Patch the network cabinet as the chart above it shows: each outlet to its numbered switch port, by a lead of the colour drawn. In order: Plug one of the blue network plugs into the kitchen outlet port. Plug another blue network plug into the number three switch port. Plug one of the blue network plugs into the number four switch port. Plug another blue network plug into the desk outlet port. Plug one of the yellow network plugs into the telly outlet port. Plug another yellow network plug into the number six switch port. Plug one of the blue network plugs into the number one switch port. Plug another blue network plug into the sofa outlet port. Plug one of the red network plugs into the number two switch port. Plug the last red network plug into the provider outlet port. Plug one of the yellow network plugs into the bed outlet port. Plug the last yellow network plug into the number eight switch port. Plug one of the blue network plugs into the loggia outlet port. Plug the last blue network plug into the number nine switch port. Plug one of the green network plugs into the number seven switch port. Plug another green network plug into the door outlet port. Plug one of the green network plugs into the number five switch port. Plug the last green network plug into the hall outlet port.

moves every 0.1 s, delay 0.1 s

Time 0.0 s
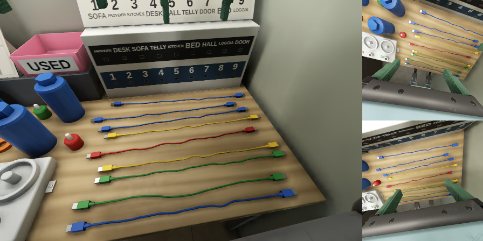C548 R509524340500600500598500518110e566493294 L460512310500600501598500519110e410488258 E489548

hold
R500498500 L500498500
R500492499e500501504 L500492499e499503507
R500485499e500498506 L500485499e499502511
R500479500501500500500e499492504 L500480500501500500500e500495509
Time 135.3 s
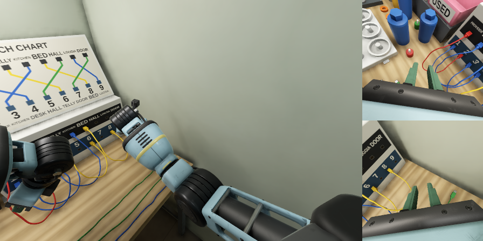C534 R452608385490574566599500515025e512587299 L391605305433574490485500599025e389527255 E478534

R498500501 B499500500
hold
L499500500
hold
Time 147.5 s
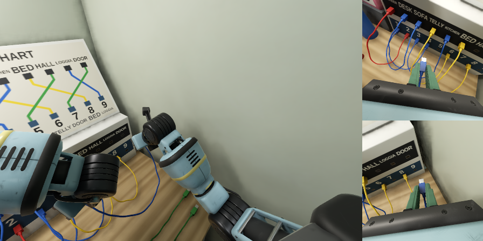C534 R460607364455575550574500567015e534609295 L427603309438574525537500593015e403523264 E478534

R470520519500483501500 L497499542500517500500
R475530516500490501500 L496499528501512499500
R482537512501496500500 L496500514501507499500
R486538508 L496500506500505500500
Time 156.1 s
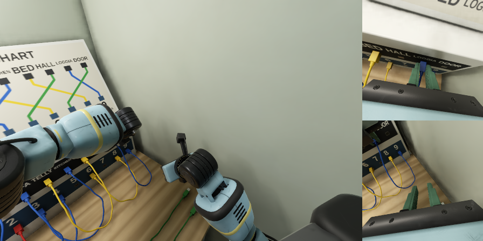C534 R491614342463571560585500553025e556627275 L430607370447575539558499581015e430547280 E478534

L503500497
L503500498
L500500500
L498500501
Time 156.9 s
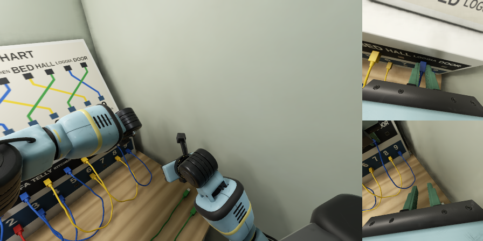C534 R491614342463571560585500553025e556627274 L430607369447575540559499581015e430546279 E478534

hold
hold
hold
L501499499
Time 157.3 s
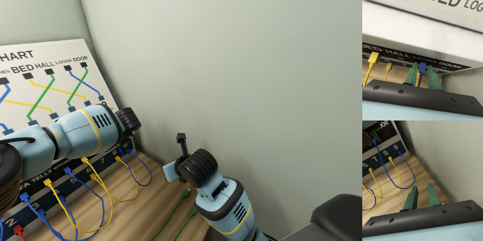C534 R491614342463571560585500553025e557627274 L430607369447575540559499581025e430546279 E478534

L507492495
L513484489499500501500
L515483475499498501500
R500500499500501500500 L512488462500495500500
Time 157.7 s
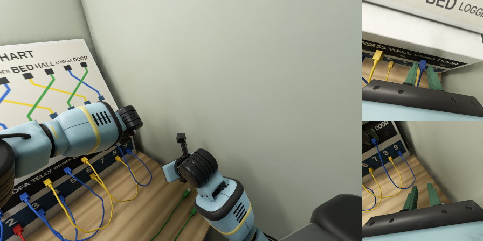C534 R491614342463571560585500553025e557627274 L433604367446574540559499581025e429543278 E478534

R499499499 L504494454500491500500
R498499499500502500500 L497499449499489500500e480479491
R499499500 L493502447499488500500
R499499500499502500500 L491503447499488500500
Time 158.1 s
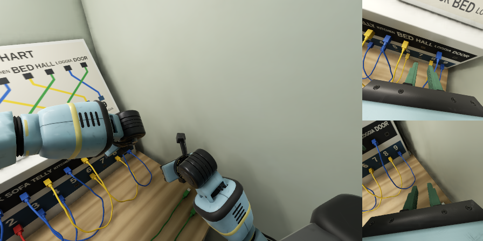C534 R490614342464571561586500551025e556627274 L435600348442574534550499587025e421532275 E478534

R498497500499502500500 L491502447499488500500
R498498500500502500500 L491503447499488500500
R497498500500503500500 L491503447499487500500
R496498500499505499500 L491504447499487500500
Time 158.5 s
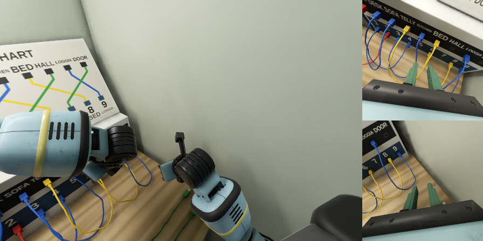C534 R490613341465571561587500549025e554627274 L432601325437574523534499594025e411527270 E478534

R495497500499506499500 L491503447500488501500
R494497500499507500500 L491503447500488501500e484494489
R493496500499508500500 L491503447499487500500e485495489
R492495500499509500500 L491503447499487500500
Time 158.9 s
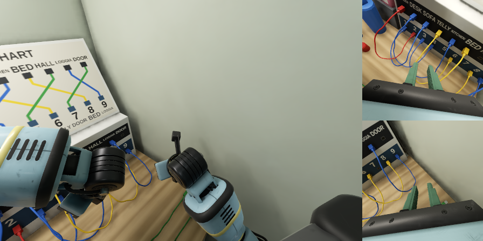C534 R488612341471572563591500541025e549626275 L428603303434574513518499598025e404524265 E478534

R491495499499509499500 L491503447499488500500
R490495499499510499500 L491504447499488500500
R490495500499510500500 L492503447499488500500
R491495500499509500500 L493503449499488500500
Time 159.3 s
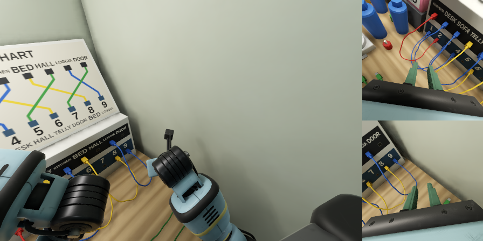C534 R484610341481573565596500528025e540624276 L424604280433574501500499600025e397524260 E478534

R493495500499508500500 L494502458499490500500e488501491
R495497500499506500500 L495502468499492500500e494501494
R497498500 L497501483
R499499500500501500500
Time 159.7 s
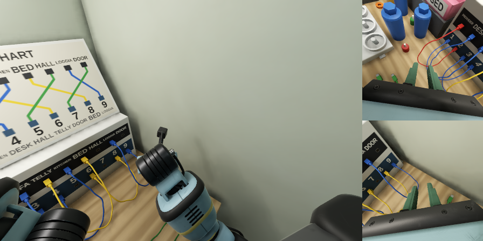C534 R481608341489574566599500516025e534621276 L421605262434575491486500599025e392525256 E478534

L500500499
hold
L500500500
R500501501 L500500502 B499501500
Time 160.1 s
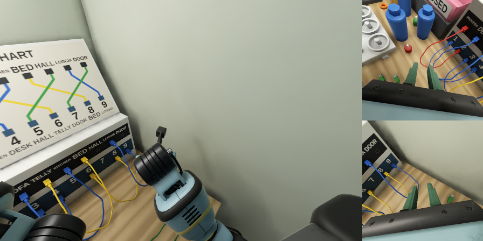C534 R480607341489574566599500515025e533621276 L421605260434574490485500599025e391525256 E478534

R500501503 L501500504 B498501500
R501500505 L501501505 B496502500
R501499507 L501500506 B494503500
R501500508 L501500508 B492504500
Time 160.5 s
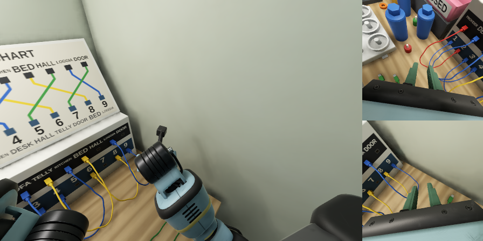C534 R481608343489574566599500515025e533621277 L421605262434574489485500599025e392525256 E478534

R501499510 L501500510 B491505500
R502499512 L501500512 B490506500
R502500513 L501500513 B489506500
R501501514 L501501514 B488506500
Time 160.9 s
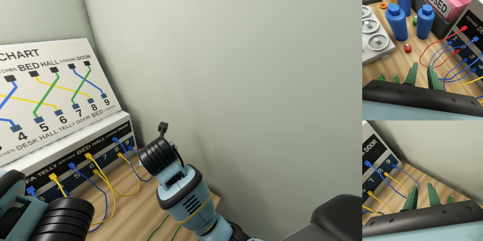C534 R481608348489574566599500515025e533619280 L422605267434574489485500599025e393525258 E478534

R502500515 L502500515 B487507500
R503499515 L502500515 B486507501
R502499515 L502500515 B486508501
R502500516 L502500516 B486508500
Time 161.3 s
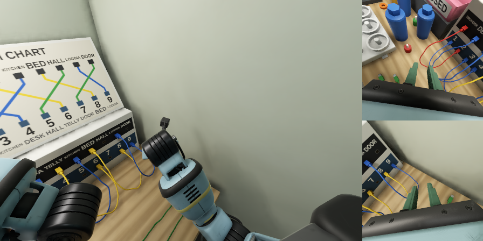C534 R482608354489574566599500516025e534618283 L422605273434574489485500599025e395526260 E478534

R502500516 L502500517 B486508500
R502500516 L502501516 B486507500
R502500515 L502500515 B486507500
R502500514 L502500515 B487507500
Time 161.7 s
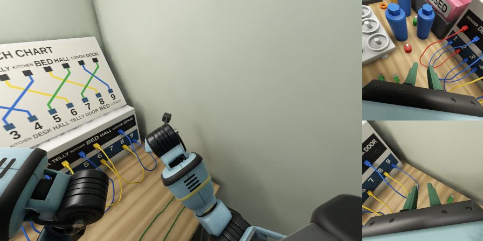C534 R483608361490574566599500515025e534616286 L423605281434574489485500599025e397527262 E478534

R501500513 L501500514 B488506500
R501500512 L501501512 B490505500
R502500511e503495508 L501500511 B491505500
R502500510 L501500510 B492505500
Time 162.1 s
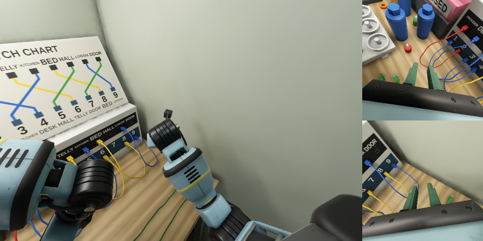C534 R484608367489574566599500515025e534614289 L424605286434574489485500599025e399527263 E478534

R501500507 L501500507 B493504500
R500500504 L501501505 B495502500
R500500504 L501500504 B497501500
hold
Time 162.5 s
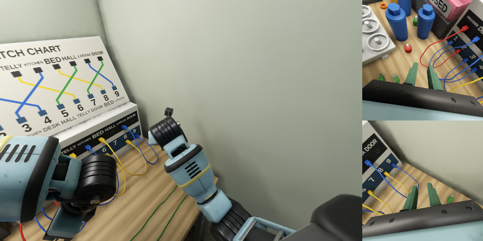C534 R484608370489574566599500516025e535613291 L424605289434575490485500599025e400528264 E478534

hold
L499500500
hold
hold
hold
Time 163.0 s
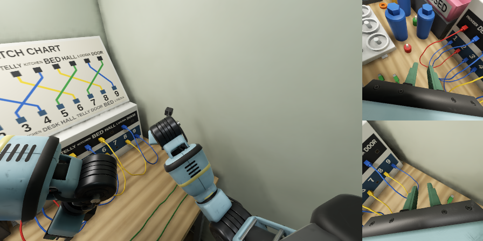C534 R484608370489574566599500515025e535613291 L424605289434575490485500599025e400528264 E478534

R506504499500504500500 L503504495500496500500
R512509497500509500500 L507509489500491500500
R518514495500513500500 L510514484500487500500
R522516494500516500500 L512516481500484501500
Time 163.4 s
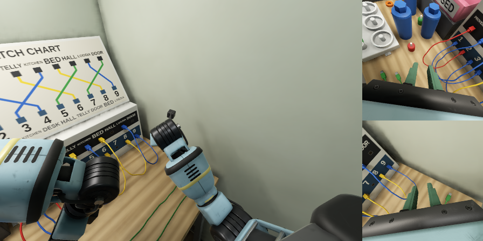C534 R488610369495574567600500507025e535614289 L426608286435575484476500597025e401529265 E478534

R523517494500518500500 L513517479500482501500
R523518495500518500500 L514517478500482500500
R523519495499518500500 L514518479500482500500
R523520494499518500500 L513519480500482500500
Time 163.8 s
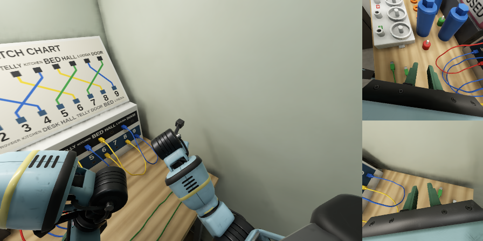C534 R498618367513574566598501481025e536618284 L432615277441574468451500587025e402536267 E478534

R522521494500518499500 L512521480500483500500
R520524495500517499500 L511524482500483500500
R515529496500516500500 L509529486500483500500
R510534497500515500500 L506533491500485500500
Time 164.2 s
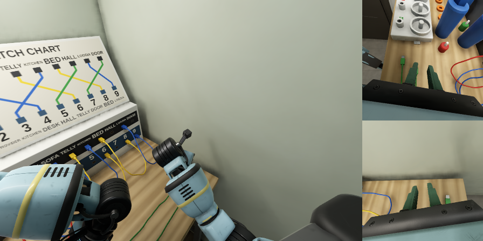C534 R507628364530574560590500456025e536620280 L437625269452574453430500572025e402545268 E478534

R505532499500512500500e498501496 L503532496500488500500e501521501
R501527499500509500500e498500499 L501527498500491500500
R501515500500505500500 L501515500
R500505500 L500505500
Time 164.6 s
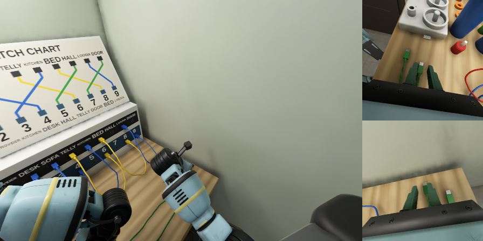C534 R509641363540574554581500441025e535621278 L438638267460574446419500559025e402554268 E478534

R500500500 L500500500
hold
R500501500 L500501500
R500505500 L500506500
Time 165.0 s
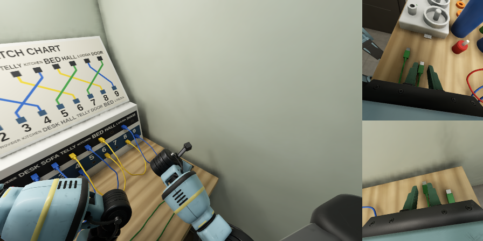C534 R509641363540574554581500441025e535621278 L438638267460574446419500559025e402555269 E478534

R502511500 L500512499500499499500
R502514500 L500515499
R502513500 L499515500
R502512499 L500515500
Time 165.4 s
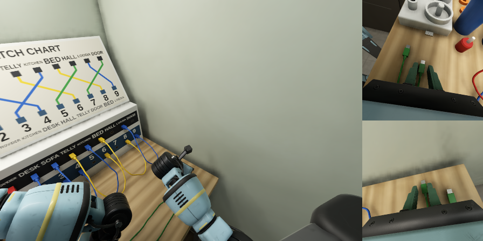C534 R509645363540574554581500441025e536622277 L438643267461574446419500558025e403558268 E478534

R502512499 L500513499
R501507500 L500508499
hold
R500500500
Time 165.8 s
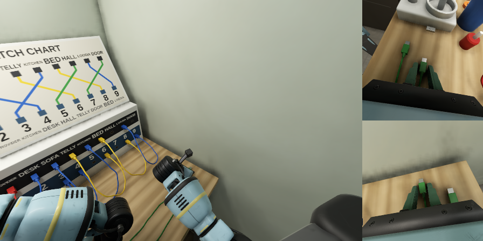C534 R510649363540574554581500441025e537623276 L438648267461574446419500558025e404562269 E478534

hold
R500501500500500501475 L500500500500500500475
R500500500
hold
hold
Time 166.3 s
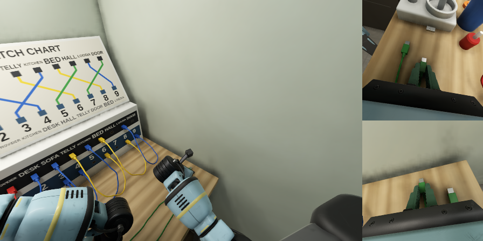C534 R510649363539575554581501441015e537623275 L438648267461574446419500558015e404562269 E478534

R500498500 L500498500
R501488499500499500500 L501488500500501500500
R502475498500497500500 L503475500500503500500
R502466497500495499500 L504465500500505500500
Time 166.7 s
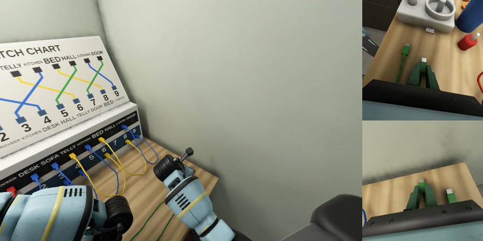C534 R510646363538575555582501442015e537623275 L438644267461575446420500559015e404560268 E478534

R501461497500494499500 L504461502500506500500
R496460502500491500500 L500460508500510501500
R491463507499487500500e502493515 L497462516499514500500e506471503
R487469511500484500500 L495468522499516500500
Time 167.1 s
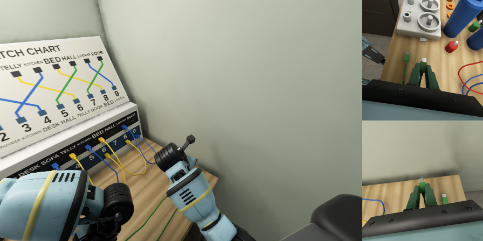C534 R509629363531575559588500453015e537622278 L439628269454575452428500569015e403550269 E478534

R485474513500483500500 L494474524500517500500
R482479514500482500500 L492479525500517500500
R481481514500482500500 L491480527500517500500
R482483514501483500500 L491482528500518500500
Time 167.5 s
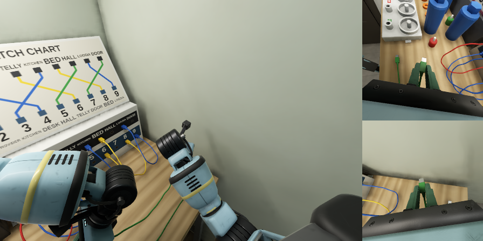C534 R502618369515575565597500477015e538618284 L436616280443575465448500585015e406540270 E478534

R482483515501483500500 L491483527500518500500
R482484515500483500500 L492483526500517500500
R482483514500483500500 L492483525500516500500
R485486511500486501500 L493486521501514500500
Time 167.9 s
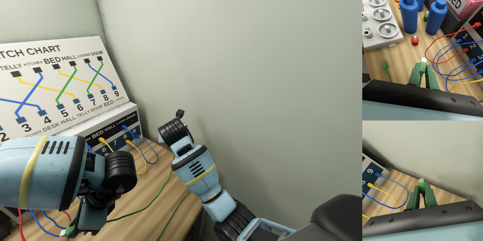C534 R494611375498575567600500502015e538614291 L433609291436574481472501596015e407534269 E478534

R489490508500490501500 L495490516501511500500
R494495504500494500500 L497495509500506500500
hold
L500500500
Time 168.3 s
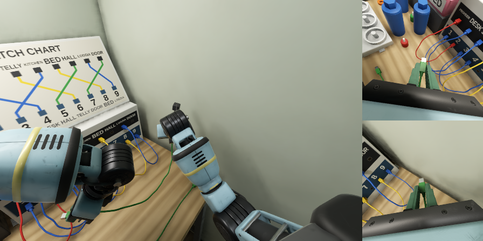C534 R490608378489575566599500516015e538611295 L431605297434574489484500599015e407530269 E478534

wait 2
R501500498 L501500498 B501500500
R502500496 L501500496 B504500500
R502500495 L502500495 B506499501
R502500494 L502500494 B508499501
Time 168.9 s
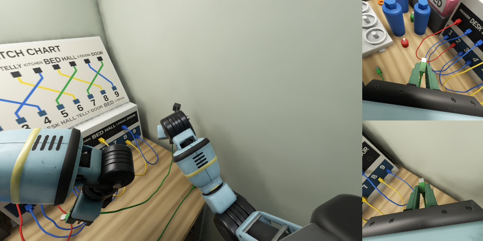C534 R491608377489575566599500516015e538612294 L431605296434574490484500599015e407530268 E478534

R503501491 L503500491 B510499501
R504501488 L503500489 B512498501
R504500487 L503500488e501496499 B513498501
R505500487 L505500487 B514498501
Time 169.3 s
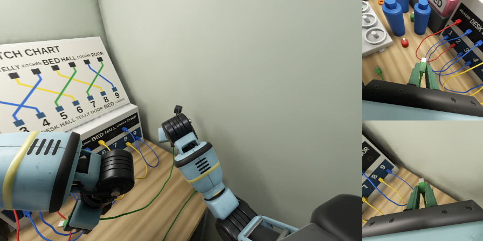C534 R492608373489574566599500516015e539614291 L432605292434574490484500599015e406530268 E478534

R505501486 L505500486 B515498501
R504501485500501500500 L504501486 B516498501
R504500486 L504500487500501500500 B515498501
R504500487 L504500487 B514498501
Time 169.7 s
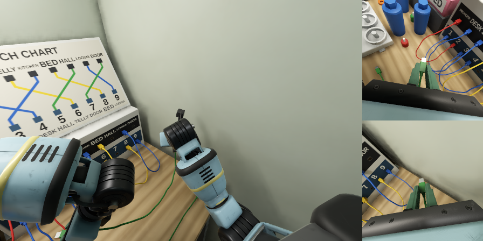C534 R494608366490574566599501515015e541617288 L434605286434574490485500599015e406529267 E478534

R505500487 L504500487 B513499501
R505500488 L504499488 B512499501
R503500490 L503500490 B511499501
R502500492 L502500492 B509499501
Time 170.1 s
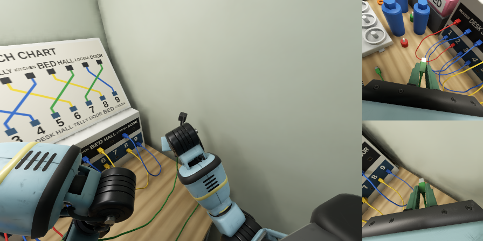C534 R496608361490574566599500515015e542619285 L436605281434574490485500599015e406529267 E478534

R502500494 L502500494 B506499500
R501500496 B504499500
L501500498
hold
